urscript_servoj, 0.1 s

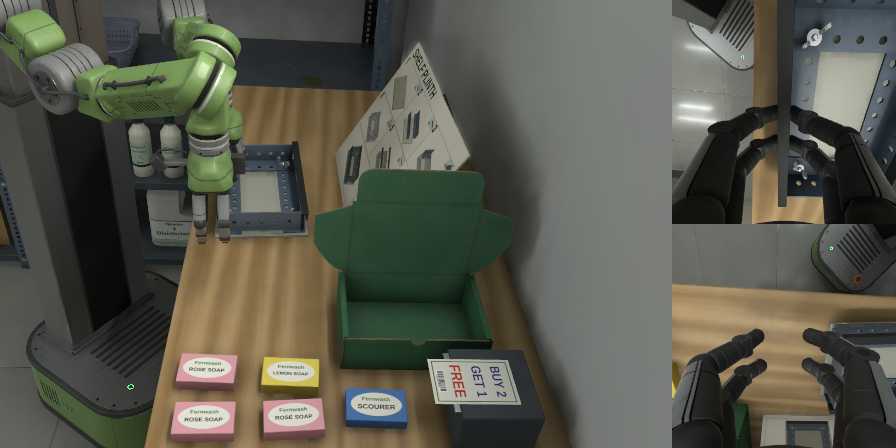R joints -3 -1 46 67 122 146 -7, 520 -175 95, 0 0 -100, -66 75 0, 39, tips 19 -28 147, 18 28 147, -18 28 147, -18 -28 147. L joints -35 -18 50 76 128 137 25, 385 -14 52, 0 0 -100, 75 66 0, 3, tips 18 9 145, 18 -10 145, -18 -9 145, -18 9 145. Torso joints 843. Base. Camera 1151 -818 791, -42 68 -61, 82 56 6
servoj([-0.0525, -0.0134, 0.7955, 1.1700, 2.1230, 2.5441, -0.1158]) # right
rq_move(176) # right
set_thumb([0.019, -0.028, 0.147]) # right
set_index([0.018, 0.028, 0.147]) # right
set_middle([-0.018, 0.028, 0.147]) # right
set_ring([-0.018, -0.028, 0.147]) # right
servoj([-0.6081, -0.3208, 0.8803, 1.3196, 2.2378, 2.3922, 0.4281]) # left
rq_move(250) # left
set_thumb([0.018, 0.009, 0.145]) # left
set_index([0.018, -0.010, 0.145]) # left
set_middle([-0.018, -0.009, 0.145]) # left
set_ring([-0.018, 0.009, 0.145]) # left
set_torso([0.843])
set_base([0.000, 0.000, 0.0000])

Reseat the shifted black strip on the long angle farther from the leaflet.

set_ring([-0.018, -0.028, 0.146]) # right
servoj([-0.5983, -0.3123, 0.8701, 1.3134, 2.2511, 2.3896, 0.4324]) # left
rq_move(255) # left
set_thumb([0.018, -0.016, 0.130]) # left
set_index([0.018, 0.025, 0.122]) # left
set_middle([-0.018, 0.027, 0.121]) # left
set_ring([-0.018, -0.025, 0.122]) # left
set_base([0.000, 0.000, 0.0002])
